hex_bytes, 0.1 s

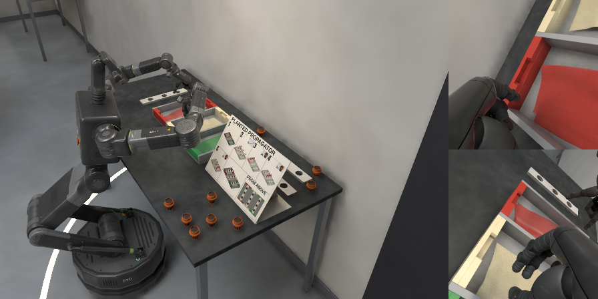R -176 1015 1678, 0 100 0, -54 0 84, 16, tips 15 31 124, 24 62 125, 6 62 125, -10 40 66, -21 39 60. L -233 1048 2025, -9 99 12, -99 -8 -8, 71, tips 15 12 123, 15 -105 124, 6 -43 74, -10 -40 66, -21 -39 60. Base. Camera 1157, 0 59 81, 100 -1 0

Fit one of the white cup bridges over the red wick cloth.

800800800800800800D358008008008008008008008008008008008008008008007F08257F68118198C341F800800800800800800800800800800800800800800800800800800
